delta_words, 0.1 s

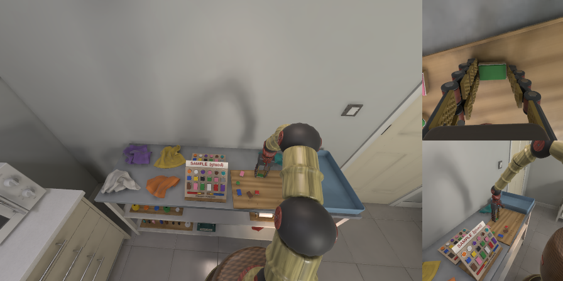R 334 906 613, 0 100 0, 97 0 -23, 45. Base. Camera 1743, 0 69 72, 100 0 0

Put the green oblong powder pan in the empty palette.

R right 0 tipaway 0 close 8 B500500500
